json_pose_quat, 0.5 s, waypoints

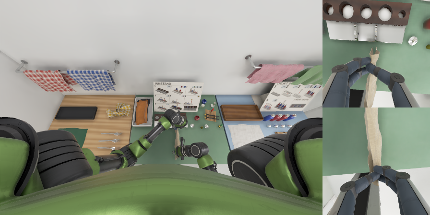R 157 -125 141, 0 0 -100, 0 -100 0, 0, tips 0 0 139, 12 3 143, -12 8 145. L 341 -135 141, 0 0 -100, 0 -100 0, 0, tips 0 -13 137, 12 -20 145, -12 -19 145. Base. Head 0 63. Camera 94 -1 959, 46 0 -89, 0 -100 0
{"right": {"position": [0.157, -0.125, 0.141], "rotation": [0.001, -1.000, 0.000, -0.002], "gripper": 0.000, "thumb": [0.000, 0.000, 0.139], "index": [0.012, 0.003, 0.143], "middle": [-0.012, 0.008, 0.145]}, "left": {"position": [0.341, -0.135, 0.141], "rotation": [0.000, 1.000, 0.000, -0.001], "gripper": 0.000, "thumb": [0.000, -0.013, 0.137], "index": [0.012, -0.020, 0.145], "middle": [-0.012, -0.019, 0.145]}, "base": [0.000, 0.000, 0.000], "head": [0.002, 1.093]}

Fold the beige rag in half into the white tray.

{"right": {"position": [0.156, -0.125, 0.140], "rotation": [0.000, -1.000, 0.000, 0.000], "thumb": [0.000, 0.015, 0.130], "index": [0.012, -0.011, 0.136], "middle": [-0.012, -0.009, 0.137]}, "left": {"position": [0.343, -0.135, 0.141], "rotation": [0.001, 1.000, 0.000, 0.000], "thumb": [0.000, -0.023, 0.130], "index": [0.012, -0.005, 0.139], "middle": [-0.012, -0.005, 0.140]}}
